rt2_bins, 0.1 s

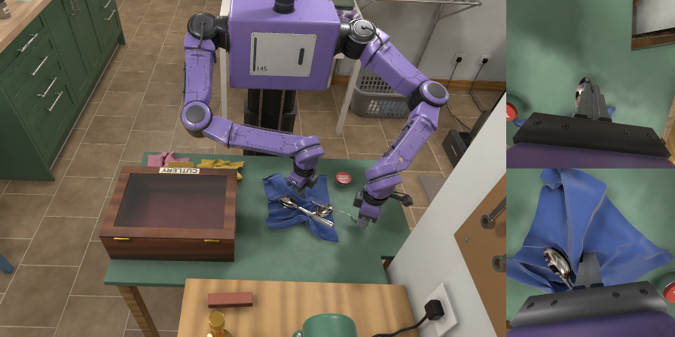R 416 72 13, 0 0 -100, -78 62 0, 0. L 544 250 45, 0 0 -100, 93 -36 0, 4. Base. Camera 1150 -117 931, -68 3 -73, 0 100 4

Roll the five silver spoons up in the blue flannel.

0 128 128 128 128 128 128 255 127 130 129 128 128 131 244 128 128 128
